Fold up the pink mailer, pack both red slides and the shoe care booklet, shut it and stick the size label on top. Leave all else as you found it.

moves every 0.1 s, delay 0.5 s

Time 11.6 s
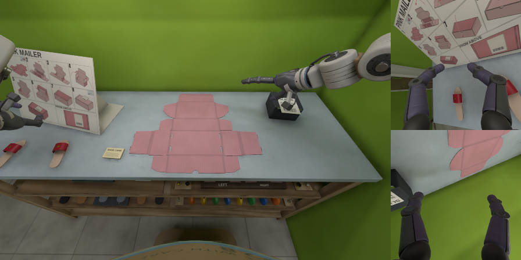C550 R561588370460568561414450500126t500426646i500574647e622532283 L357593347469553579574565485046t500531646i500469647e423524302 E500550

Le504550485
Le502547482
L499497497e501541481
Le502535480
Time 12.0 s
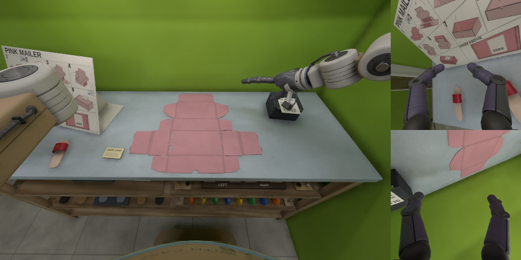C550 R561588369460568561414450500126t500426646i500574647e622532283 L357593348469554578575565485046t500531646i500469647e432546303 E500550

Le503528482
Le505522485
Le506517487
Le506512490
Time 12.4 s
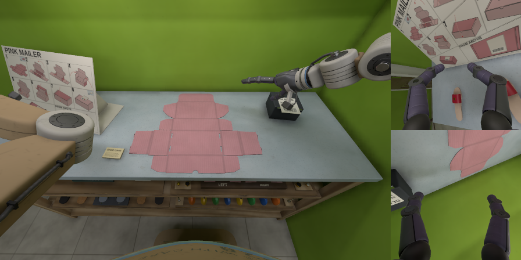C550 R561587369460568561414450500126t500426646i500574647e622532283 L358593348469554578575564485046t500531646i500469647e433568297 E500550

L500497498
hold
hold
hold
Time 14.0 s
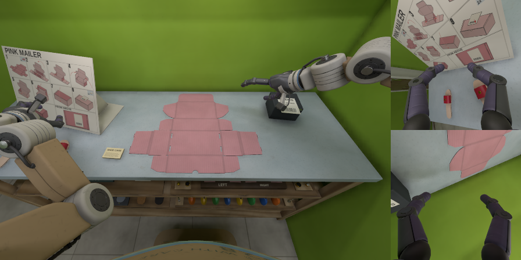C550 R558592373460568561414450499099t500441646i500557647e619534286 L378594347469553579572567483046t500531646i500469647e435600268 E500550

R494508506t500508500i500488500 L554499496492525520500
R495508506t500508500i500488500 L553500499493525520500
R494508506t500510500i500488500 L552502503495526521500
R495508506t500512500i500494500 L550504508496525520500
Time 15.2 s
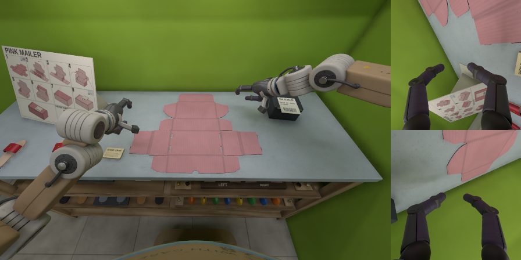C550 R551604382460568561414450499032t500473646i500522647e608541294 L441600351497563578460570441046t500531646i500469647e406599262 E500550

R494510503 L541514519503526519500
R494509503 L540517520503527518500e526491513
R494509503 L538521521504527518500e523489515
R494510503 L534525522505526518500
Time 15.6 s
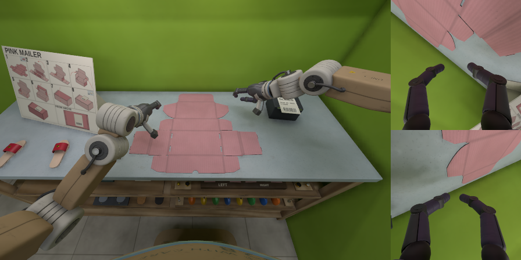C550 R548608385461568562413450500011t500483644i500511644e604544296 L461606359507565576424552462046t500531646i500469647e422601267 E500550

R493510502 L530526522505526517500
R494510502 L523522517505521513500
R494510502 L515515511504515509500
R494509503 L506506506
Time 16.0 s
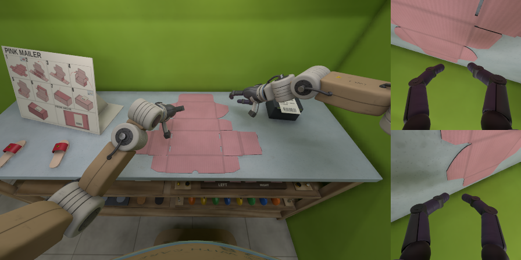C550 R546613387461568562413450500025t500479646i500520646e600547297 L479613367517566573404528496046t500531646i500469647e433598272 E500550

R494509502 L500500502
R495507501 L498498500500501500500
R496504500
hold
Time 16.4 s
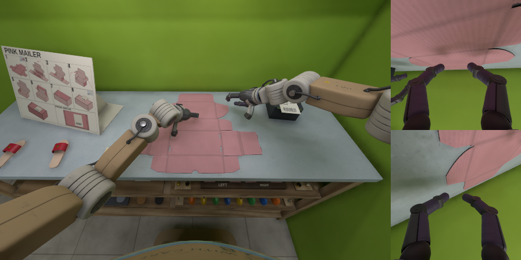C551 R544618389461568562413450500026t500478646i500521646e596550298 L493624376526567570405504531046t500531646i500469647e438591279 E500550

R499500499
hold
hold
hold
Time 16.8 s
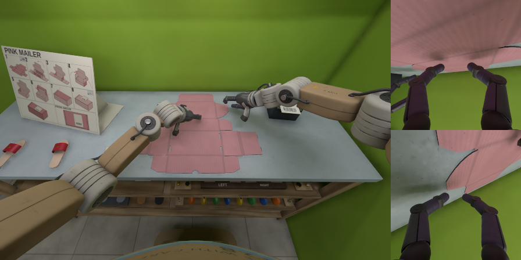C551 R542622390461568562413450499026t500478646i500521646e592553299 L496626378528567569408500538046t500531646i500469647e439589282 E500550

hold
hold
L498498498
hold
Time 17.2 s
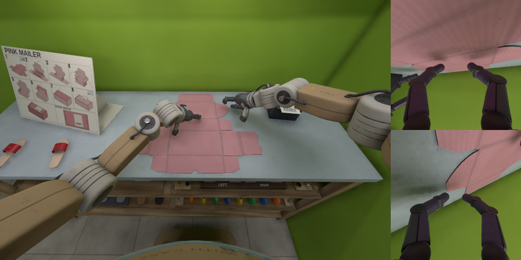C551 R541623391461568562413450500026t500478646i500521646e591554299 L495626378528567569408500538046t500531646i500469647e439589282 E500550

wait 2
R498498496 L498503498
R497499495 L497508497
R496502496 L497511497
R497503497 L498509498
R498502498 L499507498
R499500499
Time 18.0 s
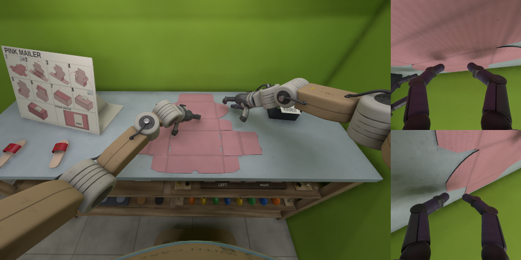C551 R541623391461568562413450500026t500478646i500521646e591554299 L495626378528567569408500538046t500531646i500469647e439589281 E500550

L498507498
R500498499500501500500 L498507498
hold
Li500499501
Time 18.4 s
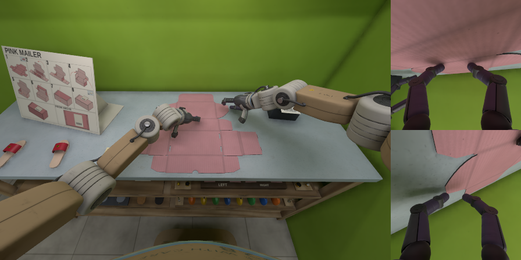C550 R540624390461568562413450500026t500478646i500521646e591555300 L495628378528566569408500538046t500531646i500469646e439590281 E500550

R499499499
R498503500
R498507500
R496505499
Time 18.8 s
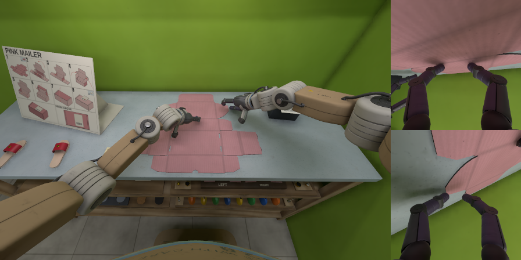C550 R540625390461568562413450500026t500478646i500521646e590555300 L495628378528566570408499538046t500532646i500469646e439590281 E500550

R493502499 Lt500500501
R491499499
R491498499
R492497499
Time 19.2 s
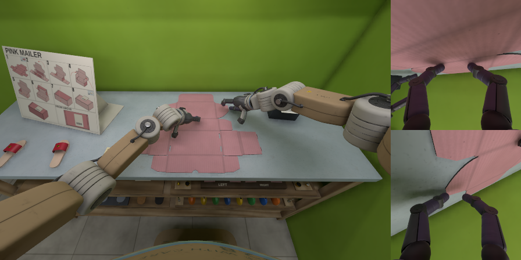C550 R540626391461568562413450500026t500478646i500521646e590555300 L495628378528566570408499538046t500532646i500469646e439590281 E500550

R494497499t500503500 Li500498501
R494495499
R495493499t500506499
R495489499500499503500t500508499e501494501 Lt500499500
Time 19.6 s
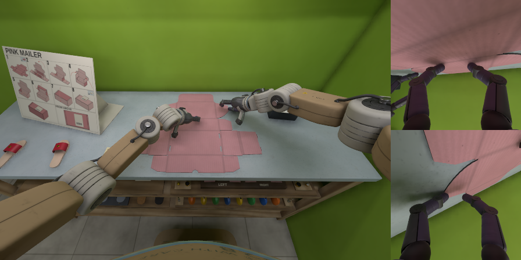C550 R538627391462568563413451501027t500477646i500521646e587557300 L494628378528566570407499538045t500532646i500470646e438590282 E500550

R494485499500499505500t500509498e504493500
R492483498500499509500t500510498e507497499 Li500497501
R491482498500499512500t500511497
R489482498501499514500t500512497
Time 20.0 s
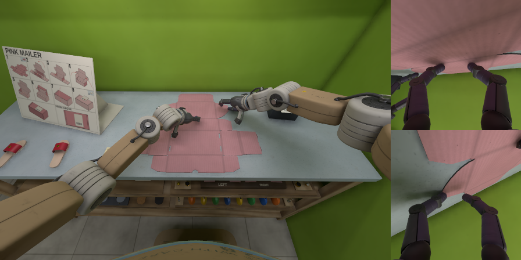C550 R537626391462568562413451501031t500473647i500521646e587556301 L494628378528566570407499538045t500532646i500470647e438590282 E500550

R488484498501499515500t500513497
R495490497500499512500t500512497
R504497497499499508500t500509498 Li500496501
R516505498500499506500t500504499
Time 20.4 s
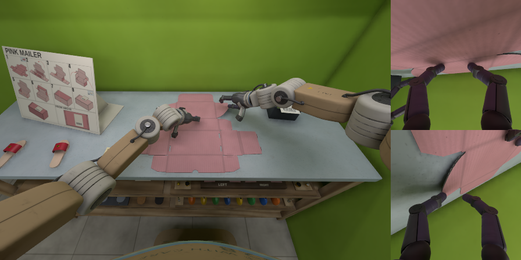C550 R537620391457565562417445501031t500473647i500521646e589554300 L494628378528566570407499538045t500532646i500470647e438590281 E500550

R521511499t500495501
R514518499500500504500t500492502
R502520499500500505500 Li500496501
R497513499t500496501
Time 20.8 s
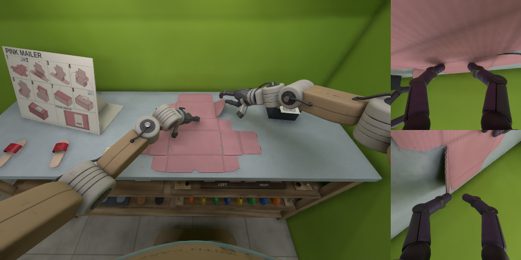C550 R535615390447557562427432500019t500485644i500521646e594555299 L494628378528566570407500538045t500532646i500470647e438590281 E500550

hold
hold
hold
R490501497499498502500t500505500i500495500
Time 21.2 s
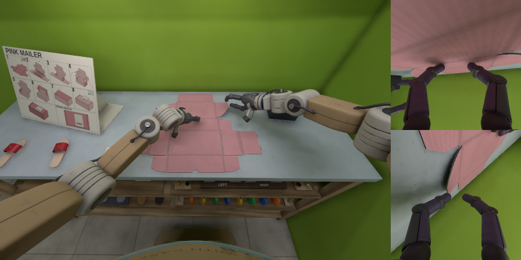C550 R542621390443554562431427500023t500481645i500521646e596559297 L494628378528566570407500538045t500532646i500470647e438590281 E500550

R481503496498497504500 Lt500499501
R479503496498498503500t500499500
R483501498t500498500i500495500 Li500495501
R489499499t500498500i500495500
Ri500495500 L500506497
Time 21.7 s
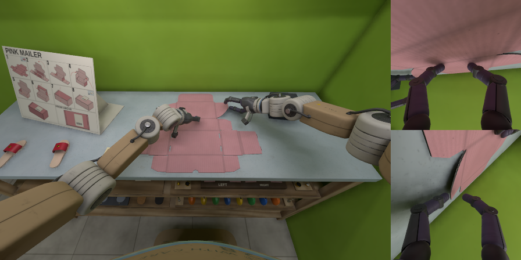C550 R541624390442553562433426500025t500479646i500521646e594563296 L494628378528566570407500538045t500532646i500470647e439590281 E500550

Ri500495500 L501496491
Ri500495500 L503486481i500495500
Ri500495500 L502484463
Ri500495500 L501490446t500501499i500502499
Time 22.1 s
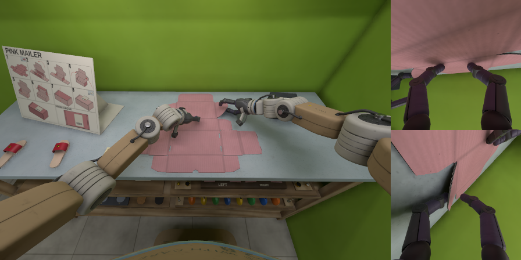C550 R534625390438552559436423500020t500479646i500516646e589564297 L494628378528566570407499538045t500531646i500469647e439590281 E500550

Rt500503499i500497499 L500495438
Rt500511496i500488493 L500497437i500504500
Rt500519492i500478486 L501498437500499500500
Rt500522490i500473482 L502500441
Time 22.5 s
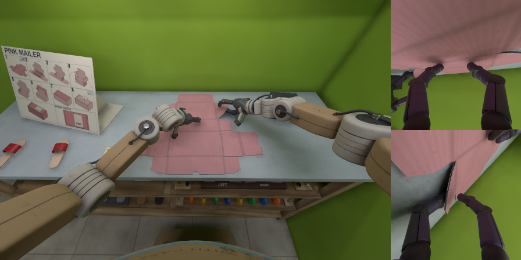C551 R533626389438552559436423500014t500479646i500510647e588564296 L495626374528567569407499538048t500531647i500466647e437592279 E500550

Rt500518492i500477485 L500506454
R500498498t500518492i500476485 L498512469
L499513484e494499500
Rt500518491 L500511493e500504494
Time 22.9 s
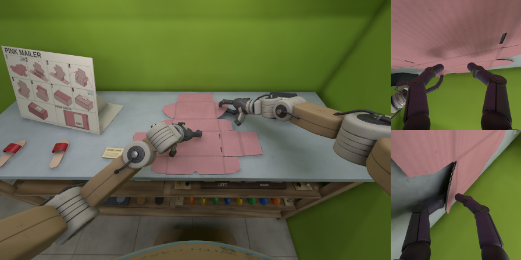C550 R533625389438552559436423500005t500482645i500504645e589564297 L495624350528567569408500538047t500532646i500468647e427600268 E500550

Ri500476484 L500509496
R501497498501499499500 L499508498i500499500
R502491496505497497500
R503484494510494497500
